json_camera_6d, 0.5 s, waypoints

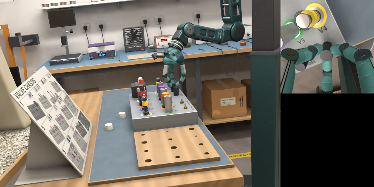R 149 -45 1454, 2 97 24, 82 -15 56, 17, tips 0 -18 153, 13 8 151, -15 9 152. Base. Camera 452, -10 -96 -26
{"arm": {"position": [0.149, -0.045, 1.454], "rotation": [-0.578, -0.186, 0.794, 0.816, -0.153, 0.558], "gripper": 0.017, "thumb": [0.000, -0.018, 0.153], "index": [0.013, 0.008, 0.151], "middle": [-0.015, 0.009, 0.152]}, "base": [0.000, 0.000, 0.000]}

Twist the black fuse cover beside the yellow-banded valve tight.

{"arm": {"position": [0.148, -0.046, 1.452], "rotation": [-0.574, -0.188, 0.797, 0.819, -0.146, 0.555], "gripper": 0.024, "thumb": [0.000, -0.021, 0.153], "index": [0.017, 0.009, 0.151], "middle": [-0.017, 0.010, 0.152]}, "base": [0.001, 0.000, 0.001]}
